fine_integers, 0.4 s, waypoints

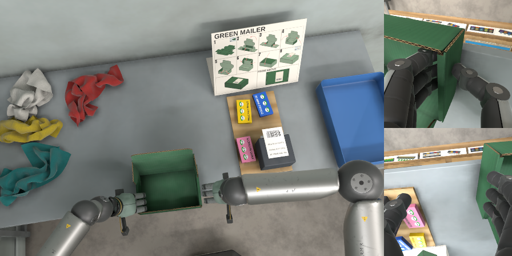R 491 -33 123, 14 0 -99, 4 100 1, 100, tips 0 -60 145, 23 57 147, 0 58 146, -23 57 147. L 511 269 56, 12 -38 -92, 7 93 -37, 7, tips 0 13 145, 23 -10 147, 0 -11 146, -23 -11 147. Base. Camera 349 106 1302, 31 -6 -95, -17 -99 0
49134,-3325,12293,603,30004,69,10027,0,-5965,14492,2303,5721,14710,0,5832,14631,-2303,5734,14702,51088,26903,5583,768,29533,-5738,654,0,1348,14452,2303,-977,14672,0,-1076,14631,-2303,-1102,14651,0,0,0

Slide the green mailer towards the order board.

50172,-4070,12231,600,30039,-9,10012,0,-5937,14545,2303,5684,14696,0,5840,14623,-2303,5770,14696,52029,26156,5546,769,29507,-5859,0,0,-1452,12852,2303,636,13870,0,340,13914,-2303,617,13853,-1,16,3
